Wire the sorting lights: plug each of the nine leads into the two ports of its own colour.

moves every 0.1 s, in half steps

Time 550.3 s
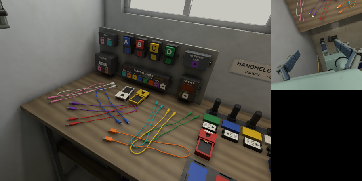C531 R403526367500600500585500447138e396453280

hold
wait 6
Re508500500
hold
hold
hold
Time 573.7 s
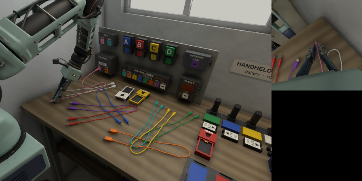C531 R409620419454582466440500580011e464505382

R510440516500516500500
R518422528500526500500
R522410537500536500500
R526408543500544500500
R526412549500550500500
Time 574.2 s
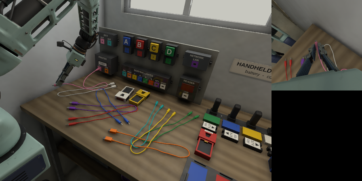C531 R414599427447582480465500594011e465490371

R528420557498560501500
R529430561499566502500
R529442563501572502500
R530450566502578499500
R530458566500578500500
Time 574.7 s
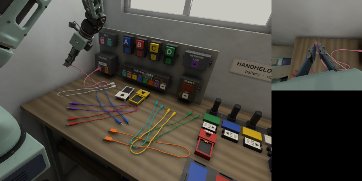C531 R422581444445582516529500596011e462477358

R531458568500580500500
R531458570499582498500
R531458568499584498500
R530460566499582498500
R533458568500582500500
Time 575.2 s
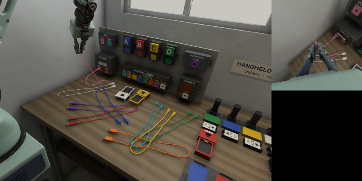C531 R431570463472583549588501548011e446467353

R529460563502576499500
R525464555501568498500
R525464555499568498500
R528466557499568498500
R528468557499566498500
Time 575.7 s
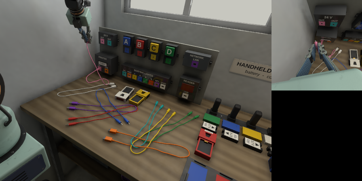C531 R439559479509583556598501483011e421467360

R526472549499556498500
R521480540499542498500
R514492527501524498500
R508498514501510498500
hold
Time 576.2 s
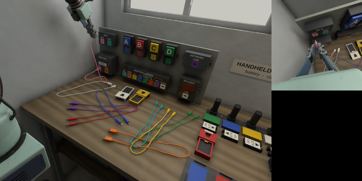C531 R444555488527582550587500452011e410475369

hold
hold
hold
R499506502
R499512504500502500500
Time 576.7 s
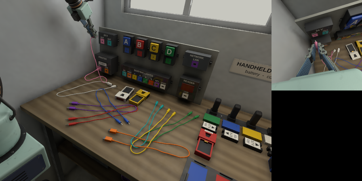C531 R444555488527582550588500452011e410476369

R500520508
R498526509498502501500
R498530509498504501500
R498530509
R498522507
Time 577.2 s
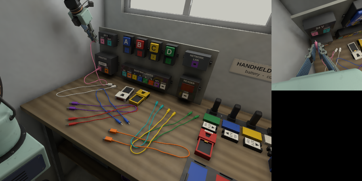C531 R444561490529583548586500449011e409480374

R499514504
R501506502500502500500
hold
hold
hold
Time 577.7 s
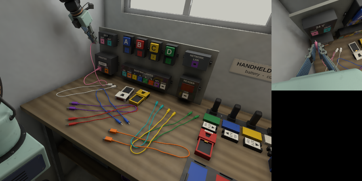C531 R444564491529583548586500448011e409481375

R498492499
R497482497
R497470495
R498464492
R497468495
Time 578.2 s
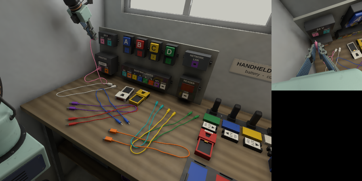C531 R443557490529583548586500449011e409479372

R497478497
R499488498
hold
hold
hold
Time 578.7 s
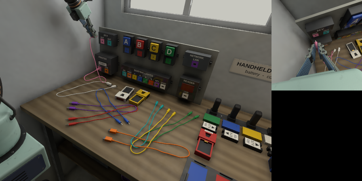C531 R443555490529583548586500449011e409478371

R501510502
R501520504
R502530506
R502532506
R501530504501498502500
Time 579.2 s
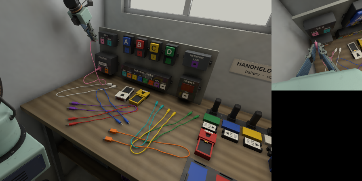C531 R443561491529583548586500449011e409480373

R501524504
R501512502
hold
hold
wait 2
R505500503
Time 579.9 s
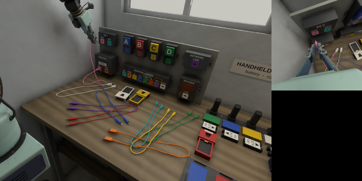C531 R443564491528583548586500449011e409480374

R508500506
R508500508
R506500509
R506500509
R508502508
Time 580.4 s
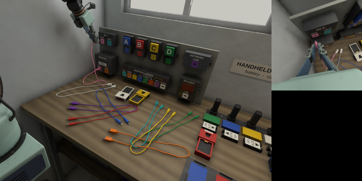C531 R445564493528583548586500449011e411482376

R508502506
R508500508
R506498509
R506500509
R506500509
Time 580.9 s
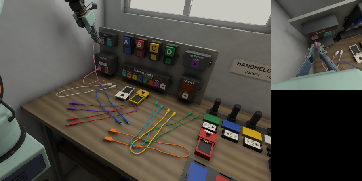C531 R447564495528583548586500449011e412484378

R507500511
R507500511
R505500509
R505498509502500499500
R505498511
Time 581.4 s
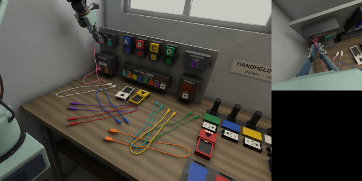C531 R449564498528583548586500449011e413486380

R508498514503500497500
R511496518
R511496518
R512496522506500498500
R515494525508500498500
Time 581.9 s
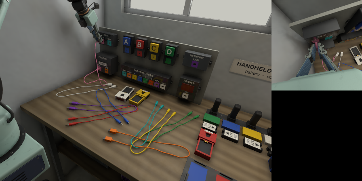C531 R449564499528583547586500449011e414488381

R515494527509500495500
R501504504500500500500
hold
hold
hold
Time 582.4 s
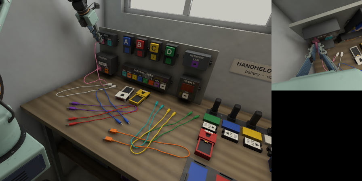C531 R449564499528583547586500448011e414487381

hold
hold
R500504500
R499504498
hold
hold
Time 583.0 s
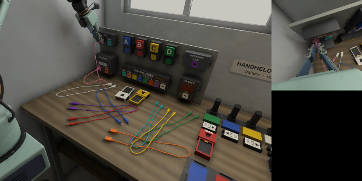C531 R449564499529583548586500449011e413487381

hold
R500502500
R501502502
R503500505
R505500509500500500500
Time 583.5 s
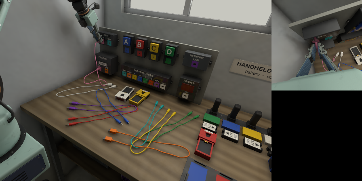C531 R449564499528584547586500448011e414488381

R508500514502500499500
R509500518504500499500
R512498522
R515498525507498496500
R516498529
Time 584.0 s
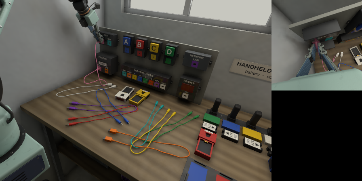C531 R450564500529584547586499448011e414489383

R515496527
R517492531510500497500
R518492535511500495500
R518490535
R518490535511498495500
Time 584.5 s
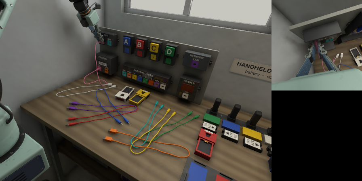C531 R451564501529583547586499449011e415491384

R502506506500500500500
hold
hold
R503506505
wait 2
R501506504
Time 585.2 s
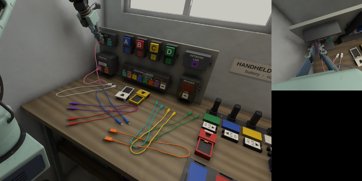C531 R451564501529583547586499449011e415490384

R500506500
hold
hold
R500500500500500500500
hold
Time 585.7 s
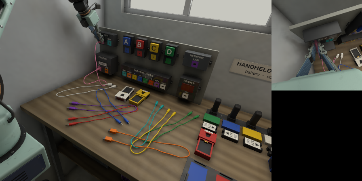C531 R451564501529583547586499449011e414490383

hold
hold
R500500500500500500511
hold
hold
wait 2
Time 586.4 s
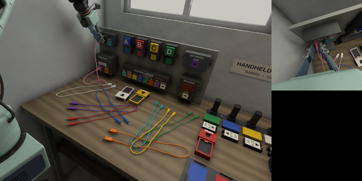C531 R451564501529583547586499449022e414489383

R497496497
R493490489499500502500
R485484475
R478480463
R470488448497502503500
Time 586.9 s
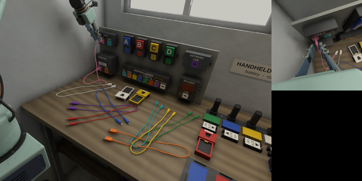C531 R446561495528584547586500449022e413484378

R464508437493502504503
R462534429489500507500
R457556425488500507500
R457566425486502508500
R456570423486502508500
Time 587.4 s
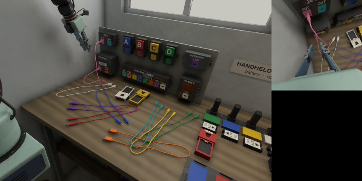C531 R435573475523590538585500448025e408476369

R461570425486502508500
R460572428486500508503
R467576440486500508500
R475580453488500507500
R486584471489502507500
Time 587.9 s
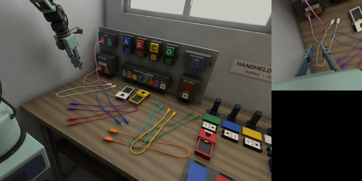C531 R426594458517595527585500447028e406475368

R493584488491500505500
R499578496493500504500
R498566499
R500546500499500502500
R498528501
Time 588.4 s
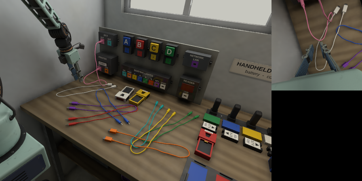C531 R426612457514596523585500447028e407484377

R500512500
hold
R500500500
hold
hold
R499508496
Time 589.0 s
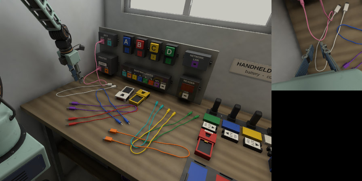C531 R426613457514596523585500447028e407485378

R494520493
R494532491
R495538495
R497532497
R500522500
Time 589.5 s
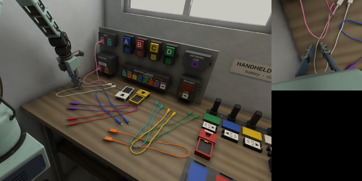C531 R424621456514596523585500447028e406488381

R500510500
R500506500
hold
R500500500499500498472
hold
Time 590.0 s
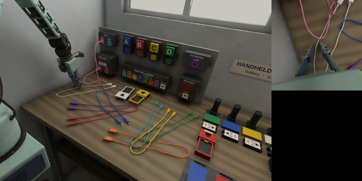C531 R424622456515596523585499447023e405490381

hold
hold
hold
hold
hold
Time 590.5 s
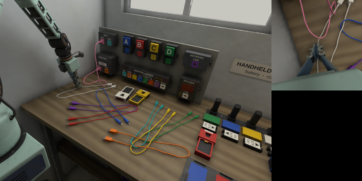C531 R425622456515596523585499447001e405490381

hold
hold
hold
R500500500500500500512
hold
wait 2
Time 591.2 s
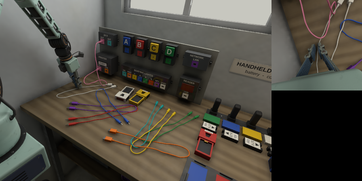C531 R425622456515596523585499447013e405490381

hold
R500502500
R500504500
R500504500
R500504500500500500487
hold
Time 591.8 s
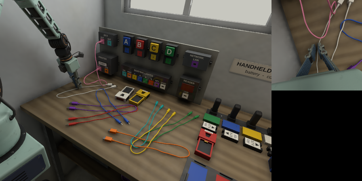C531 R424622456515596523585499447008e405490381

hold
hold
hold
hold
hold
hold
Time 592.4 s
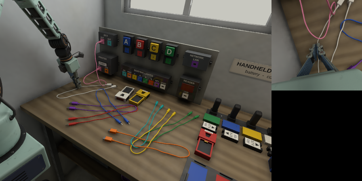C531 R425622456515596523585499447002e405490382

R497496495
R493488489
R487478483
R484474477
R480478470
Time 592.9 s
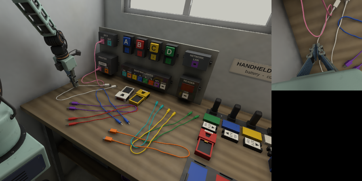C531 R421618452515596523585500447002e403486378

R476486465
R477492461
R476496457
R474498455
R474496457
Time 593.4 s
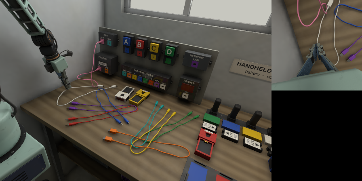C531 R415616441515596523585500447002e398480370

R474496457
R476498457
R476500457
R476500457
R477502454
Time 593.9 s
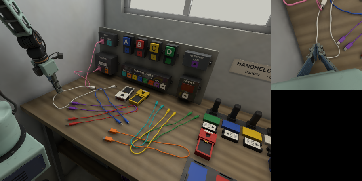C531 R408615428515596523585500447002e393476363

R481506453
R481508453
R482510455
R483514459
R484518465
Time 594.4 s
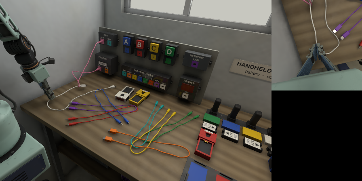C531 R403618416515596523585499447002e388474357

R489518474
R493514483
R495508491
hold
hold
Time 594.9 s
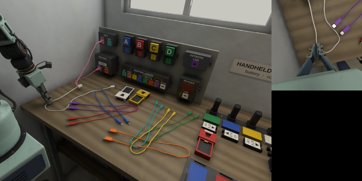C531 R401621413515596523585499447002e385475357

hold
hold
R500496508500494500500
R501492518500484500500
R501488529501476502500
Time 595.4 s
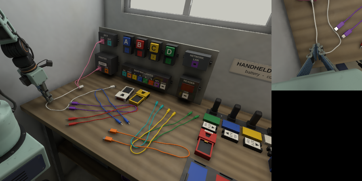C531 R401620415513596524589499454002e387475358

R503486534501470502500
R502486539500468500500
R502486537500468500500
R500488531501474502500
R502492522501482502500
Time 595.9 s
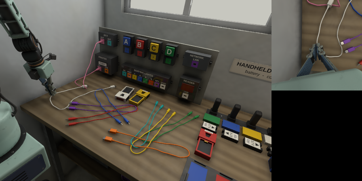C531 R402616425505596526598500479002e400473362

R501496512502490499500
hold
hold
R500500500500500500500
hold
R498494494500502500500
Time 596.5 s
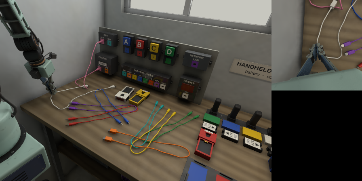C531 R402616426505596527598500483002e401473363

R494486485500506500500
R491482475500512500500
R489482468500516500500
R492490461500522500500
R495502458500528500500
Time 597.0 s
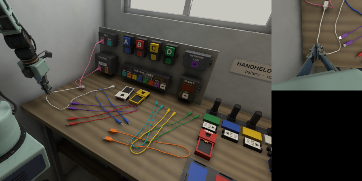C531 R400612419508596527595500470002e396469355

R496512462498528501500
R497520466498524499500
R497528474499518498500
R495534483500512500500
R497530490500506500500
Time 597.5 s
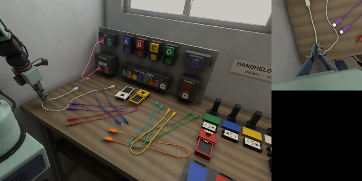C531 R399618410513596524588500452002e386473353

R498522494500504500500
hold
hold
R500500500
hold
